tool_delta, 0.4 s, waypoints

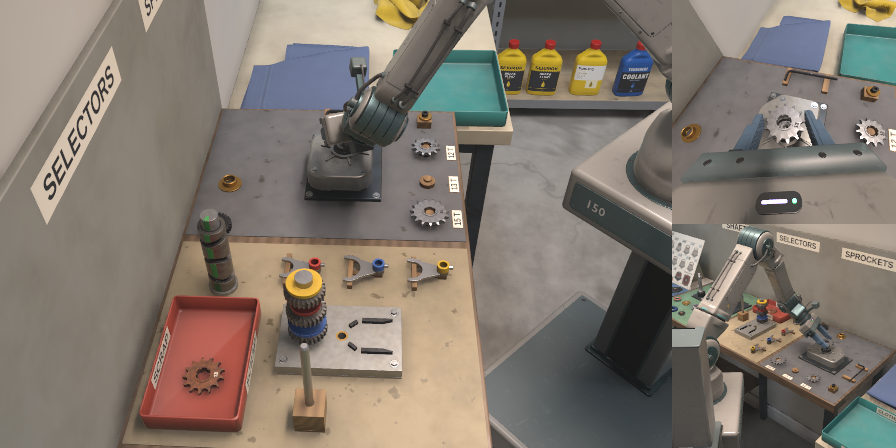R -3 721 969, -23 64 73, 96 0 29, 58. Base. Camera 809, -2 70 71, 100 2 0

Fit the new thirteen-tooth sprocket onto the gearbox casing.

R496500502500500500490 B500500500
